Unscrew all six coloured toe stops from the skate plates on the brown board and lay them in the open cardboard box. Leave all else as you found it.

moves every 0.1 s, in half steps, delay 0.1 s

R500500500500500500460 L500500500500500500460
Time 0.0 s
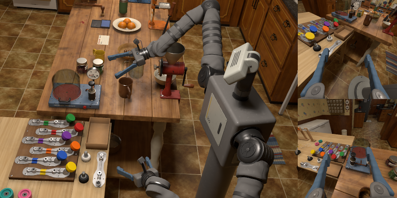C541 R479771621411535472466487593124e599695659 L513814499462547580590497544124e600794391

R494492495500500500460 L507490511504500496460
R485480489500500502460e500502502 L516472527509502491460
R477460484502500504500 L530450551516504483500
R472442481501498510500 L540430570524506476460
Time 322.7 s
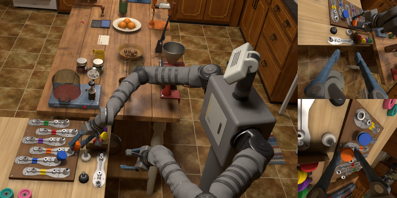C541 R442835539443582500430451447047e518774613 L505809500448570548527460588053e570736396

R498498500578388501500e492466503
R498498500584380501500e492462501
R498498500586376502500e492460501
R498498500586376502500
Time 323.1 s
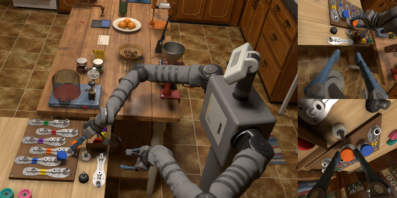C541 R442835540442582500475482405046e517769614 L505809500448570548527460588053e570736396

R498498500586376502500
R498496500586376502500
R498496500586376502500
R500496500586376502500e492464495
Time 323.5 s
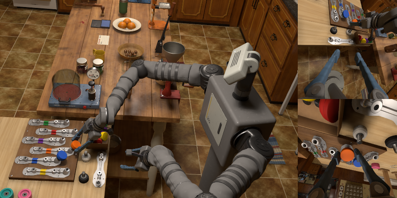C541 R442835540442582499544530415046e516764613 L505809500448570548527460588053e570736396

R500496500586376502500e492462495
R500496500586376502500e493462493
R500496500586376502500
R500494500586378502500
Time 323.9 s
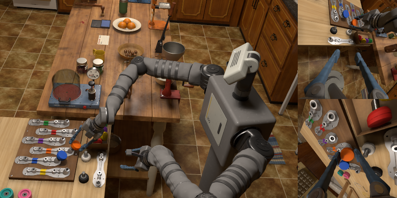C541 R442835540442582499581557487046e515758613 L505809500448570548527460588053e570736396

R500494500586378502500
R502494500586378502500
R502494500586376502500
R502494500586376502500e495464488
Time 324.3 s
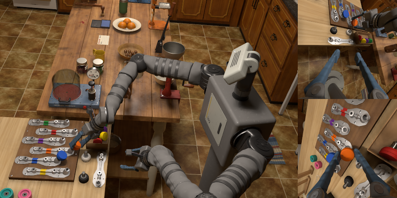C541 R442835540443582499560542568046e514753612 L505809500448570548527460588053e570736396

R502492500586376502500
R502492500586376502500
R502492500586376502500
R502492500586376502500
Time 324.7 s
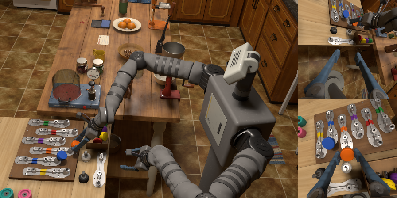C541 R442835540444583499495497600046e513748609 L505809500448570548527460588053e570736396

R502492500586376502500
R502492500586376502500e497464486
R502492500586376502500e499462486
R502492500580384501500e499464486
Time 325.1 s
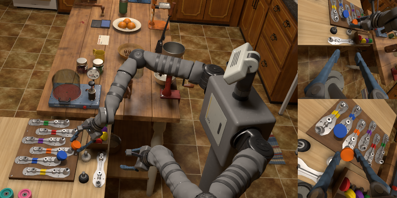C541 R442834540443582500433454559046e512744607 L505809500448570548527460588053e570736396

R502492500558416501500
hold
hold
hold
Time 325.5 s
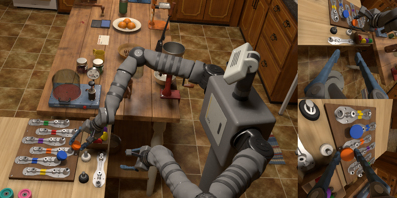C541 R442834540443582500418443498046e512740605 L505809500448570548527460588053e570736396

hold
hold
R502492500498502500510
R502492500492512501509
R502492500468546501500
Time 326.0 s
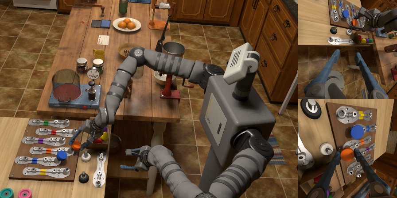C541 R442834540443582500418443497046e512739605 L505809500448570548527460588053e570736396

R502492500442582501500
R504504500422610497500
R502508500416620497500
R500506500414624498500
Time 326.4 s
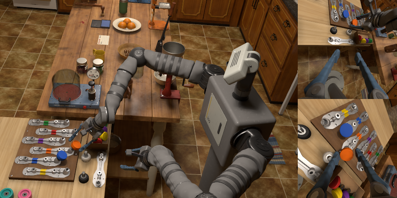C541 R442833539443582500430451552055e513742607 L505809500448570548527460588053e570736396

R500504500412626498500
R500504502412626500500e503526514
R500502500412626500500
R500502500414626498500
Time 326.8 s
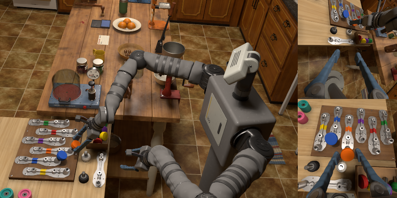C541 R442834539443582499489493599055e513747609 L505809500448570548527460588053e570736396

R498500500412626498500
R500502500412626498500
R498502500412626500500
R500502500414624500500e505528508
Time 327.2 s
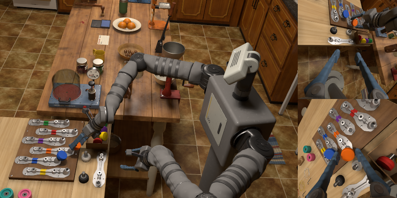C541 R442834539443582499557540572055e514752611 L505809500448570548527460588053e570736396

R500502500414626500500e505526508
R500500502412626500500e505528507
R500502500412626498500e505530507
R498500500412624498500
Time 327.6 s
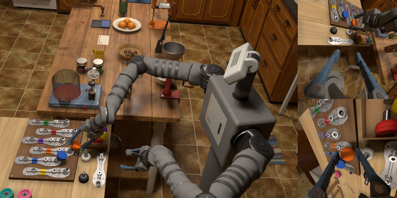C541 R442834539442582499581557491055e514757612 L505809500448570548527460588053e570736396

R500500500412624498500
R500500500412626500500
R500500500412626500500
R500500500412626500500e506530501
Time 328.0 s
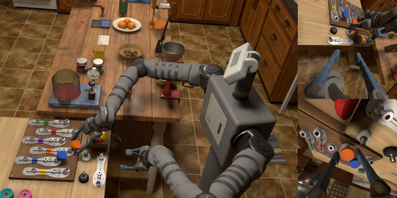C541 R442834539442582499546531417055e515763614 L505809500448570548527460588053e570736396

R500500500412626498500e506528501
R500500500412626498500e506528501
R500502500412624498500e508532499
R500502500412624500500e508534499
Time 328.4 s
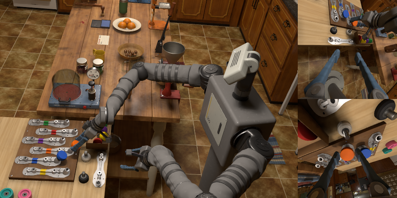C541 R442834539443582500475482405055e517768614 L505809500448570548527460588053e570736396

R500500500418618501500
R500500500442586501500
R500500500468546499500
hold
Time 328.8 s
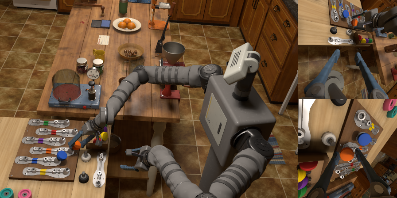C541 R442834539442582500429450451055e518773613 L505809500448570548527460588053e570736396

hold
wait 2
R500500500502498500482
R500500500504494500500
R500500500510486501500
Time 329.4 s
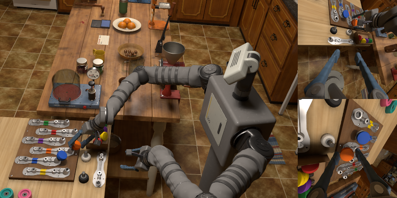C541 R442834540443582500427449455055e518774614 L505809500448570548527460588053e570736396

R500500500520472502500
R498498500540442502500
R498498500562410501500
R498498500578388501500e492466501
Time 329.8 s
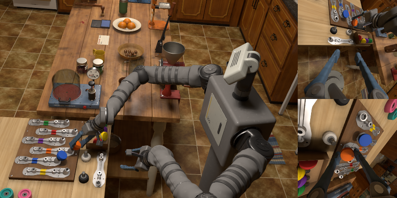C541 R442834540443582500435455439046e518773614 L505809500448570548527460588053e570736396

R498498500584380501500e492462501
R498498500586378502500e492462501
R498498500586376502500e492464501
R498498500586376502500e494466499
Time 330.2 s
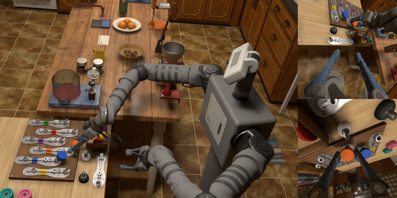C541 R442834540443582500492494400046e516767614 L505809500448570548527460588053e570736396

R500498500586376502500e494466499
R500498500586376502500e494466499
R500496500584376501500
R500496500584376501500
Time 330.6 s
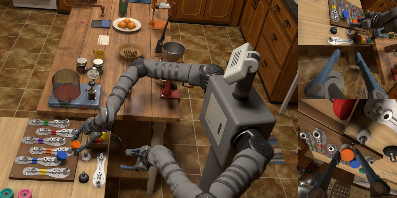C541 R442834539442582499558540429046e515762613 L505809500448570548527460588053e570736396

R500496500586376502500
R500496500586376502500
R500494500586378502500e495464492
R500494500586378502500e495462490
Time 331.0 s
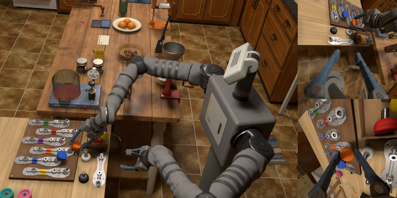C541 R442834539443582499581557509046e514757613 L505809500448570548527460588053e570736396

R500494500586378502500e495462490
R502494500586376502500
R502494500586376502500
R502492500586376502500
